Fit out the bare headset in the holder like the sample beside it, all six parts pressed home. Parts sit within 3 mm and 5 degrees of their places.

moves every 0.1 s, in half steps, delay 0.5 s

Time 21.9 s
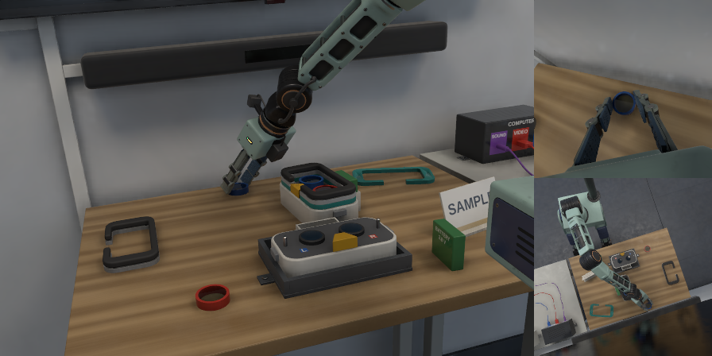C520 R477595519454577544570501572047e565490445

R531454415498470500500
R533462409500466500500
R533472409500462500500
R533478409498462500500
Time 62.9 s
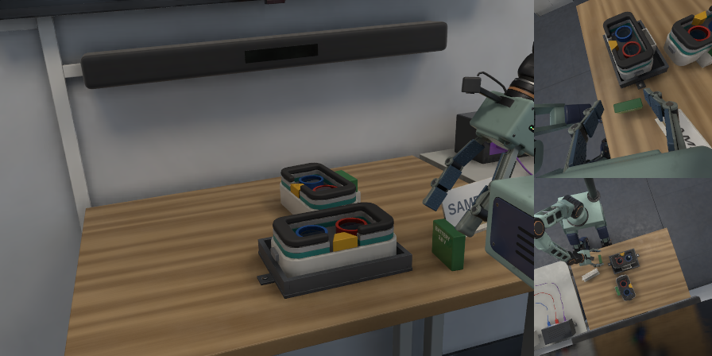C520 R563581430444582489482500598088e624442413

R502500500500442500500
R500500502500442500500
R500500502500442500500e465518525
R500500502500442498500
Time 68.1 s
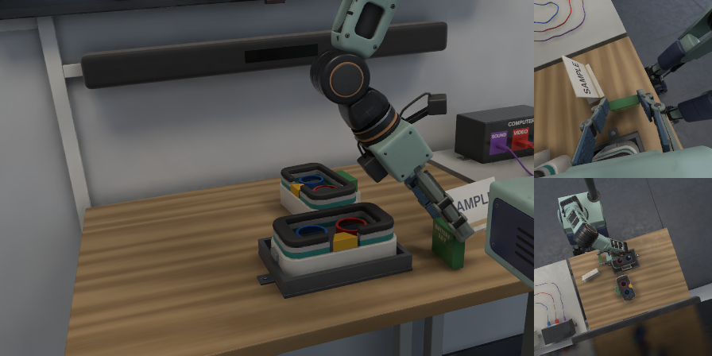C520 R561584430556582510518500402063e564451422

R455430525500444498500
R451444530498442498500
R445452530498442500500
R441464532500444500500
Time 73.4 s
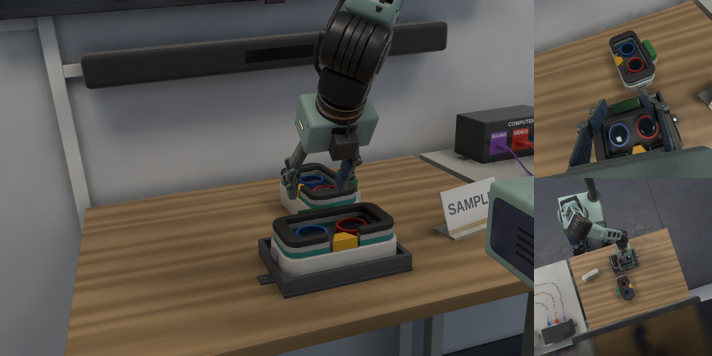C520 R514572445487581558598500521072e570441413

R500474500500514500500
R500486500
hold
hold
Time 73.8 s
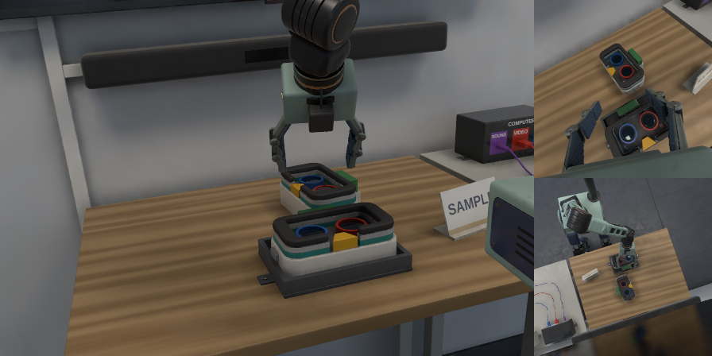C520 R514561445501581559600501496103e569437407

hold
hold
hold
hold
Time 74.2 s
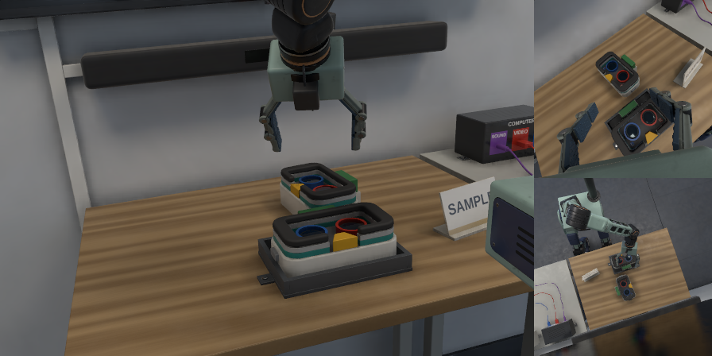C520 R514555445508581558599501485110e570436405

hold
hold
hold
hold
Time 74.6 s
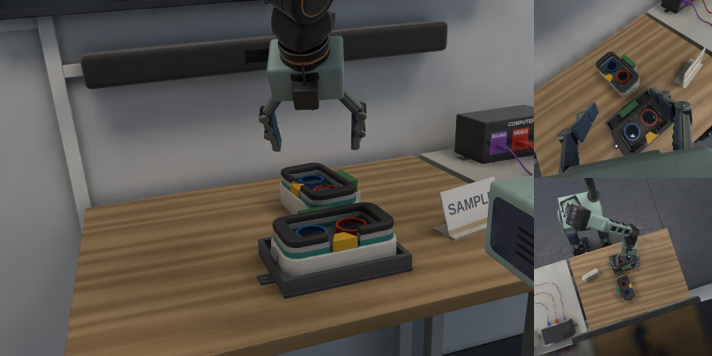C520 R514555445508581558599501485110e570436405

hold
hold
hold
hold
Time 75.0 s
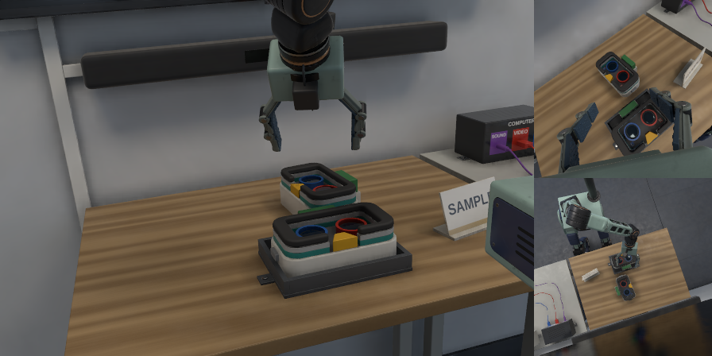C520 R514555445508581558599501485110e569436405

done
